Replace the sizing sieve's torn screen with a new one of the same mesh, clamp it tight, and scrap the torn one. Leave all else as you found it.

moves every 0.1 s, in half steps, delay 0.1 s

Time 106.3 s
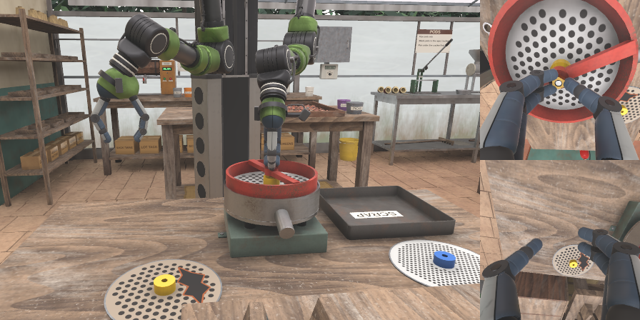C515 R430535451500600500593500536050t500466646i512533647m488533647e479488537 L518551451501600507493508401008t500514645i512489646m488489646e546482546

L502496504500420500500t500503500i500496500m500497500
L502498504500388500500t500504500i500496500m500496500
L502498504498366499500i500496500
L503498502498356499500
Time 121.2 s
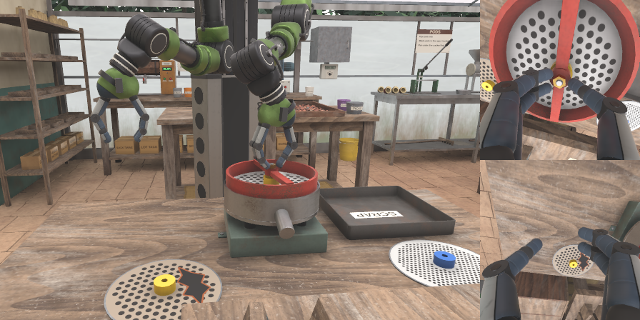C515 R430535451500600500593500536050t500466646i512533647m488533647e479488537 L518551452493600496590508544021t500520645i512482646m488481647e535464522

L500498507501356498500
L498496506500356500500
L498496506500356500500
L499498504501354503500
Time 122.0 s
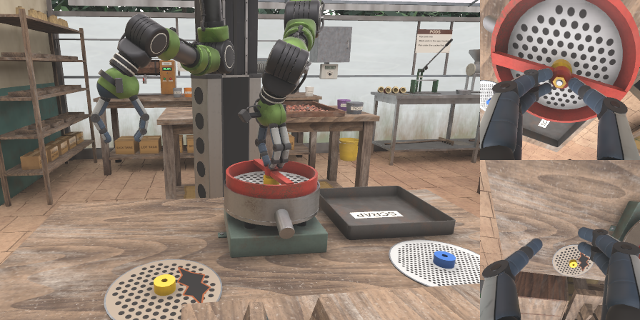C515 R430535451500600500593500536050t500466646i512533647m488533647e479488537 L518551452505600494443508582022t500520645i512482646m488481647e544465521

L499498502499356502500
L499498502499354502500
L500498500497354501500
L500498500497364501500
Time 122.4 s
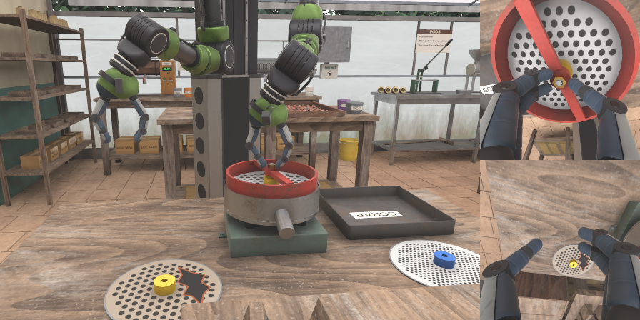C515 R430535451500600500593500536050t500466646i512533647m488533647e479488537 L518551452509600500401509510022t500520645i512482646m488481647e548475533

L499498502497404501500
L499498502499450502500
hold
hold
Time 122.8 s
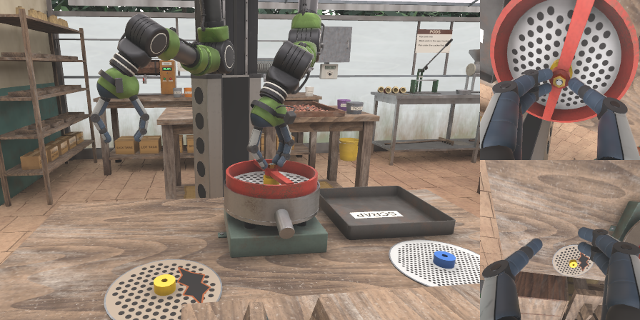C515 R430535451500600500593500536050t500466646i512533647m488533647e479488537 L518550452507600504414508450022t500520645i512482646m488481647e549480541

hold
L499500504t500497500i500503500m500504500
L499500504497502501500t500496500i500504500m500505500
L499500504t500496500m500505500
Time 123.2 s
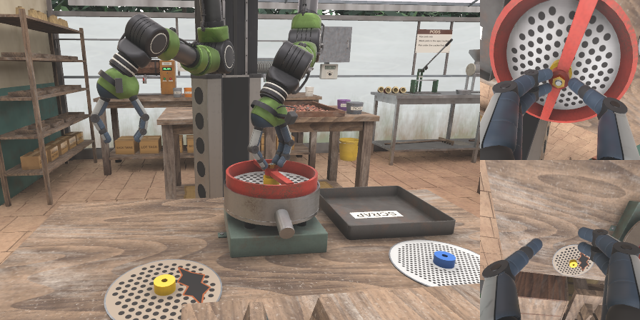C515 R430535451500600500593500536050t500466646i512533647m488533647e479488537 L518551451507600504415508449021t500520645i512482646m488482647e549480541

L499500504499504502500t500496500i500504500m500505500
L501500503500504500500t500496500i500504500m500505500
L501500503500512500500t500496500i500504500
L499502504500550500500t500499499i500501499m500502499
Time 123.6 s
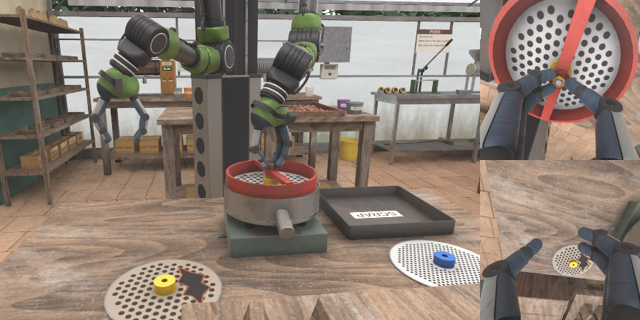C515 R430535451500600500593500536050t500466646i512533647m488533647e479488537 L517551452506600504414507450011t500515645i512486646m488487647e549480542

L500502507500594500500t500495498i500503499m500504498
L500502507500628500500t500491496i500506497m500507497
L500500507500642500500i500507497
L501500506500644500500t500491496
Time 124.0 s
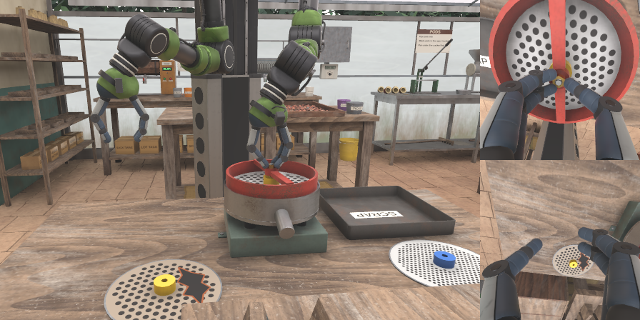C515 R430535451500600500593500536050t500466646i512533647m488533647e479488537 L517551452508600500401508491008t500514645i512488646m488489646e549477536

L503500507500646500500i500506498m500507498
L503500507500646500500
L504500505503646499500m500506498
L502500504503646499500
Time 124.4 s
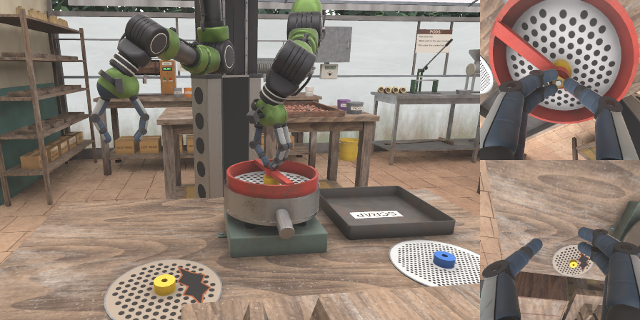C515 R430535451500600500593500536050t500466646i512533647m488533647e479488537 L518551452506600493428509569006t500513644i512489645m488490646e546468525

L504500505501646498500
L504500505501646498500
L502500504501646498500
L503500502501646498500
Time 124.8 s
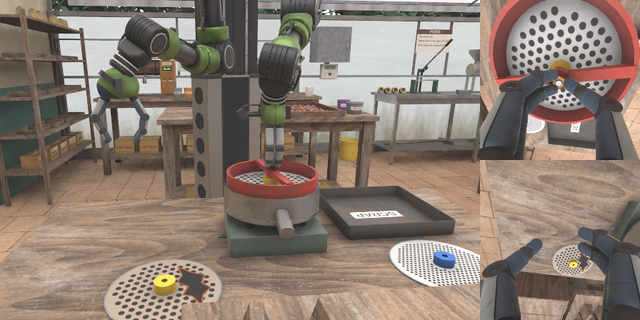C515 R430535451500600500593500536050t500466646i512533647m488533647e479488537 L518551453499600491505509599006t500513644i512489645m488491646e540458516

L503500502499646497500
L502500501499646497500
L502500501498646496500
L502500501499646497500
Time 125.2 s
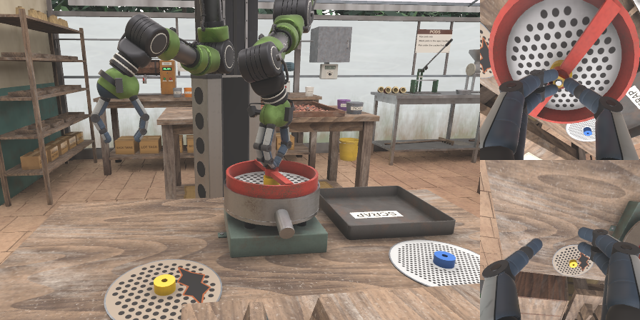C515 R430535451500600500593500536050t500466646i512533647m488533647e479488537 L519551452493600495578509562006t500513644i512489645m488491646e536461520

L500500500499646497500
L500500500499646497500
L499500502497646498500
L499500502497646498500
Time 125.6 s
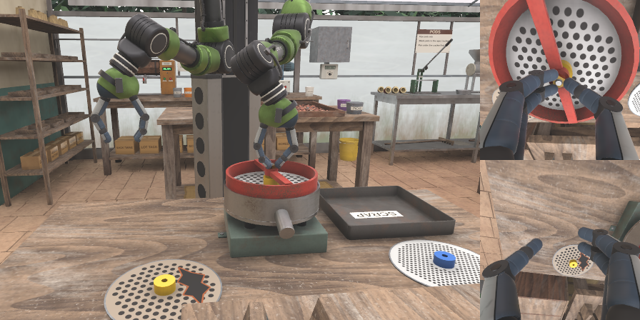C515 R430535451500600500593500536050t500466646i512533647m488533647e479488537 L519551452492600502598508481006t500513644i512489645m488491646e538471531

L499500502497638498500
L499498502497598498500
L501498503497552501500
hold
